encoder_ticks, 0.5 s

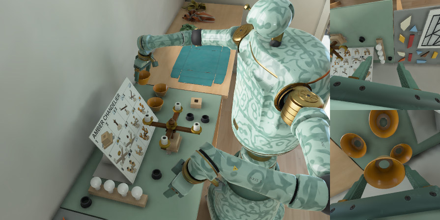R joints 57 57 -46 86 95 -111 96, 528 -453 181, 16 -13 -98, 66 75 1, 89. L joints 102 79 -88 107 125 -83 8, 481 365 325, 35 -33 -88, 68 73 -1, 62. Torso joints 359. Base. Camera 556 850 1047, -8 -75 -66, -99 13 -3
2693,2700,1529,3023,3132,780,3137,89,3211,2952,1046,3271,3469,1108,2145,62,359,0,0,2048

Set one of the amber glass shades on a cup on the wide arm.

2913,2672,1415,3167,3403,517,3454,80,3211,2952,1046,3271,3469,1108,2145,62,359,0,0,2048
